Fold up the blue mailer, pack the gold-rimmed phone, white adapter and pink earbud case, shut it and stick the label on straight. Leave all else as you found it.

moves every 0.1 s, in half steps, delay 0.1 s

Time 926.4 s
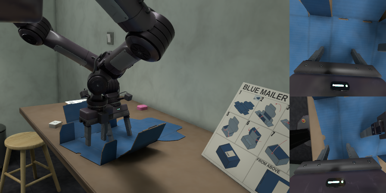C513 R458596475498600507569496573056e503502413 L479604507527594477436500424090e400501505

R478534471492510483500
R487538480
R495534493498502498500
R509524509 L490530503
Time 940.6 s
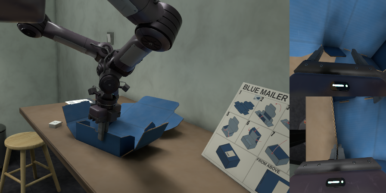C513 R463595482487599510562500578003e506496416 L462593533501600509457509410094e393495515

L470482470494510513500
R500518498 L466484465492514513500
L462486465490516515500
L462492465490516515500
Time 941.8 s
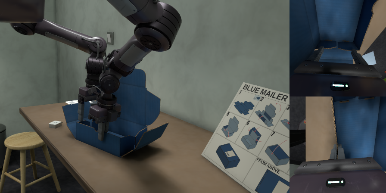C513 R463595482487599510562500578003e506496416 L446588519490599504437496422093e385493519

L500512500500500500500
L500516500500500500500
L498522500500502500500
L498524500498502500500
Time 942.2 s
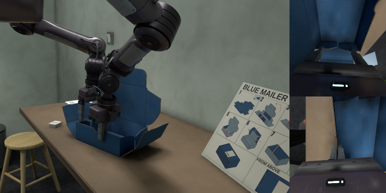C513 R463595482488599510562500578003e506496416 L446588519491599507437499422092e385493519

hold
hold
R502502502500500500500
hold
L496524499
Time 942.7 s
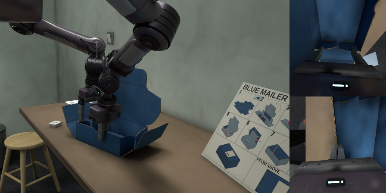C513 R463595482487599510562500579003e506496416 L447588519491599507437500423092e384493519

hold
R500500500500500500500
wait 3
R500500500500500500540
R500500500500500500540
R500500500500502500540
R500500500500502500540
R500500500500500500540
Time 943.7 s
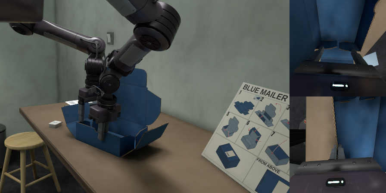C513 R463595482487599509562501579003e506496416 L447588519492599507437500423092e384493519

R500500500500500500540
R500500500500502500540
R500500500500502500540
R502500502500500500540
hold
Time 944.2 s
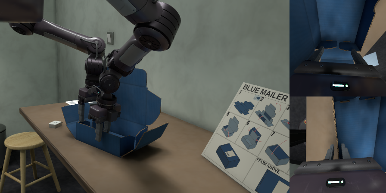C513 R463595482487599509562501579031e506496416 L447588519492599507437500423092e384493519

hold
hold
hold
hold
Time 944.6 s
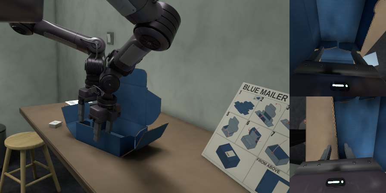C513 R463595482487599509562501579044e506496416 L447588519492599507437500423092e384493519

hold
hold
hold
R500496500503504496500
R503488496507508493500
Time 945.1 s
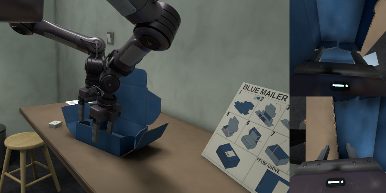C513 R463595482487599510562500578056e506496416 L447588519492599507437500423092e384493519

R503466492512510489500
R505438491518512486500
R513440482520522489500
R521468463519536495500
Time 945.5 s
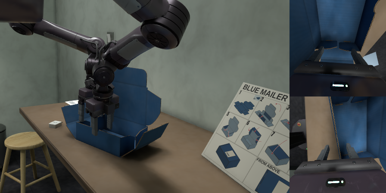C513 R464585480497598522568486572056e511494411 L447588519492599507437500423092e384493519

R527488451520546501500
R529496449520546505500
R529500449518546504500e519486418
R527500449518546504500e514482425
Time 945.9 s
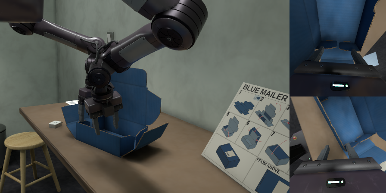C513 R470582469506594535588478542056e516493392 L447588519492599507436500423092e384493519

R529500449520546505500e510480425
R531500450519546507500e507478430
R537502453518544513500
R544504460520542517500
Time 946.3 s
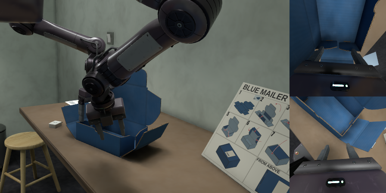C513 R477582457516589543598480506056e519489376 L447588519492599507436500423091e384493519

R547508464519540521500
R550512471521536527500
R556514475520534531500
R558516478520532533500
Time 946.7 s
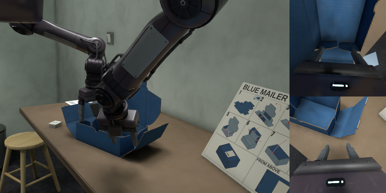C513 R488584449514584552597500474056e519483363 L447588519491599507436500423091e384493519

R559516482522530533500
R561516484519528535500
R563516509517522535500
R565518543516512532500e509508525
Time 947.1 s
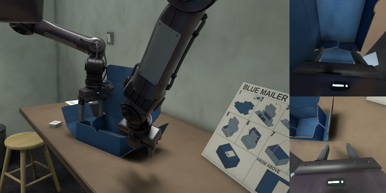C513 R502588445505578562585529456056e518478355 L447588519491599507436500423091e384493519

R559518571512502528500
R553516584509496523500
R526512578506494517500
R489506563503496508500
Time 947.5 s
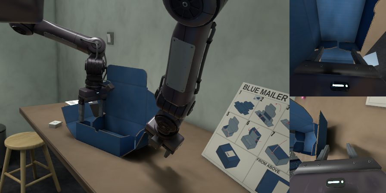C513 R515592460491572569576550458056e519482363 L447588519491599507436500423091e384493519

R467496546499498504500
R463488533
R464484529
R464486527e502502514
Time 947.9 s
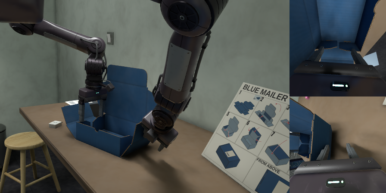C513 R508590469488571569575552459056e519486369 L447588519492599507436500423091e384493519

R461486531e502504518
R459484535e500506518
R457484536e500508518
R457484536e499510520
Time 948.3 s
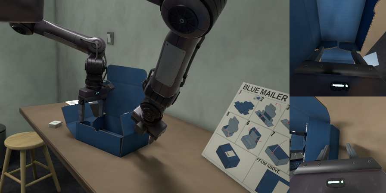C513 R500587476488571569575552459056e519487373 L447588519492599507436500423091e384493519

R455492534498500498500e497514524
R455500534497500495500e494518529
R463510531490504486500e493520539
R476516529479508475500
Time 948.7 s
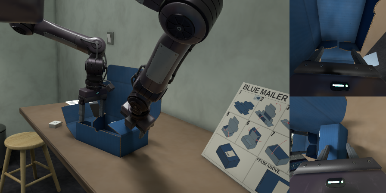C513 R492586483491573567576549458056e519489378 L447588519492599508436501423091e384493519

R491520523472510468500
R500522518469512463500
R506522515469514463500
R508520515471514464500
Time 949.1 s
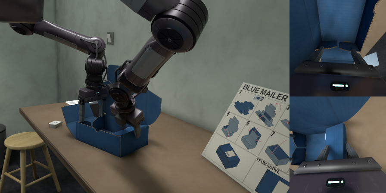C513 R489590487515585551581520444056e516494390 L447588519492599507436501423091e384493519

R505516509479508473500
R501506504491504489500
hold
hold
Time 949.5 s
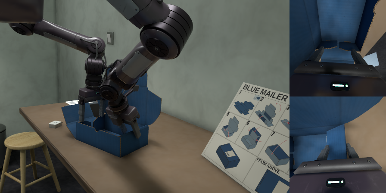C513 R490592489530587540579501439057e511499400 L447588519492599507436501423091e384493519

R512508498498500500460
R523512495498500500460e506492501
R527512494500500498460
R525514493
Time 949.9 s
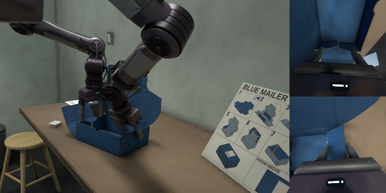C513 R493593488530587540579501439057e511498400 L447588519492599507436500423091e384493519

R523520493
R524526489495502495460
R513522494496502497471
R511518495
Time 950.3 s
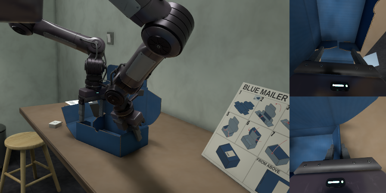C513 R495596488529587540579501439020e512498400 L447588519492599507436500423091e384493519

R506520497
R504524499
R504532501
R502538500
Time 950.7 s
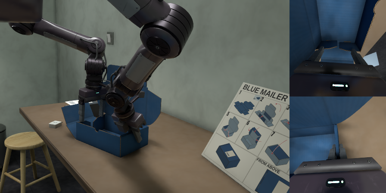C513 R496597487531586540579501438010e511498400 L447588519492599507436500423091e384493519

R500536500
R500536498
R498534498
R498536498
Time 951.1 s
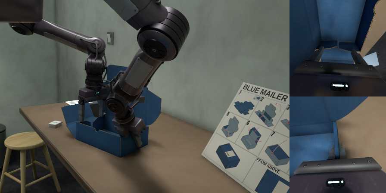C513 R496602487531586540579500439009e509500401 L447588519492599507436500423091e384493519

R498540498
R498544498
hold
hold
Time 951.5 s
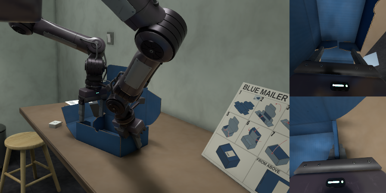C513 R496603487530587539579500438009e508501402 L447588519492599507436500423091e385493519

hold
R503502505500500500500
hold
R503504508
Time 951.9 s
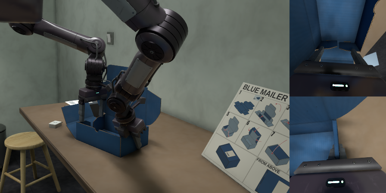C513 R496603487528589537579500439009e509501401 L447588519492599507436500423091e384493519

hold
R500500502500500500500
hold
R500500502
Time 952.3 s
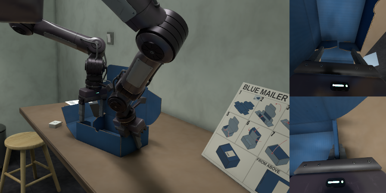C513 R496603487528589536579500439009e508501401 L447588519492599507436500423091e384493519

hold
hold
R500512502505500497504
R500530502507502495500
R500540500507502495500
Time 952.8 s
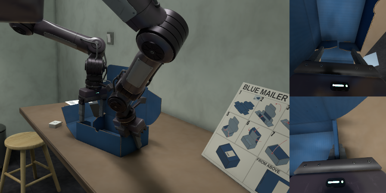C513 R496603487528589537579500439009e508501401 L447588519492599507436500423091e384493519

R500540498505500495500
hold
R501538496503500494497
hold
